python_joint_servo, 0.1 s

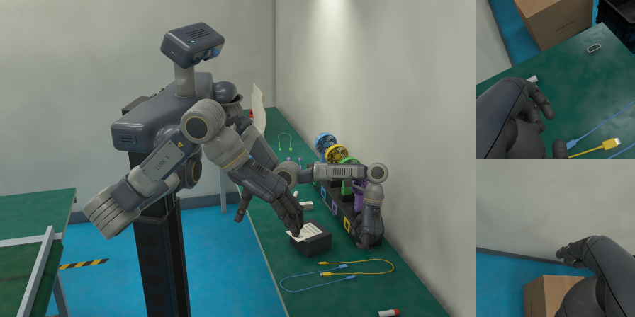R joints 92 101 -45 83 99 -98 -1, 385 -478 560, 0 0 -100, 100 0 0, 96, tips 15 -12 123, 21 106 124, 4 106 125, -13 107 122, -28 104 102. L joints -13 56 15 41 16 -99 -52, 558 51 163, -40 10 -91, -37 89 26, 15, tips 17 -25 106, 17 -68 108, 6 -43 74, -10 -40 66, -21 -39 60. Torso joints 693. Base. Camera 549 -1207 1051, -26 87 -43, 96 27 -4
right.servo_j([1.607, 1.761, -0.786, 1.445, 1.729, -1.717, -0.016])
right.gripper.move(0.096)
right.move_thumb(0.015, -0.012, 0.123)
right.move_index(0.021, 0.106, 0.124)
right.move_middle(0.004, 0.106, 0.125)
right.move_ring(-0.013, 0.107, 0.122)
right.move_little(-0.028, 0.104, 0.102)
left.servo_j([-0.225, 0.974, 0.260, 0.714, 0.273, -1.722, -0.908])
left.gripper.move(0.015)
left.move_thumb(0.017, -0.025, 0.106)
left.move_index(0.017, -0.068, 0.108)
left.move_middle(0.006, -0.043, 0.074)
left.move_ring(-0.010, -0.040, 0.066)
left.move_little(-0.021, -0.039, 0.060)
torso.move(0.693)
base.move(0.000, 0.000, 0.000)

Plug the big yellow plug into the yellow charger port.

right.servo_j([1.607, 1.760, -0.787, 1.445, 1.728, -1.716, -0.018])
left.servo_j([-0.166, 0.853, 0.309, 0.692, 0.376, -1.675, -1.095])
left.gripper.move(0.016)
left.move_middle(0.006, -0.044, 0.074)
left.move_ring(-0.010, -0.041, 0.067)
left.move_little(-0.021, -0.038, 0.060)
